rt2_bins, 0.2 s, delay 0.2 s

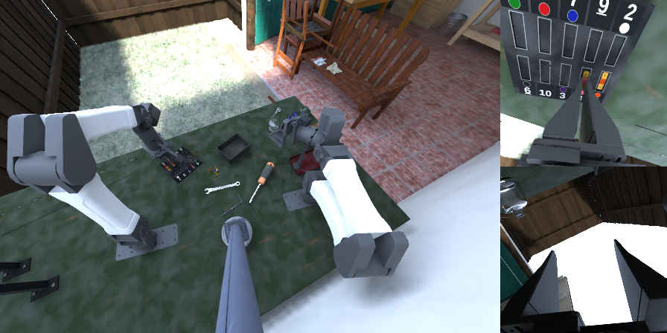R 288 -235 986, 84 50 -22, -47 86 20, 75. L 346 201 870, 6 5 -100, -56 83 1, 5. Camera -96 -18 1478, 48 -13 -87, -27 -96 0

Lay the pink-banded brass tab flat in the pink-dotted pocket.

0 128 128 128 128 128 128 0 128 127 127 127 128 128 252
